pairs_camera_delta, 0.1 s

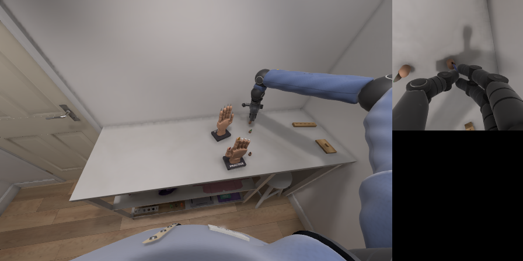R 437 -102 1014, 24 48 84, 33 -86 40, 0, tips 0 -9 176, 15 8 178, -15 7 178. Base. Camera 1608, 0 -67 -75

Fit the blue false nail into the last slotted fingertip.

position x=+0 y=+2 z=+3 rotation rx=+0.4 ry=+2.3 rz=+1.9 thumb thumb_x=+0 thumb_y=+1 thumb_z=-1 index index_x=+0 index_y=-2 index_z=-1 middle middle_x=+0 middle_y=-1 middle_z=+0 | base forward=+0 left=+0 turn_left=+0.0
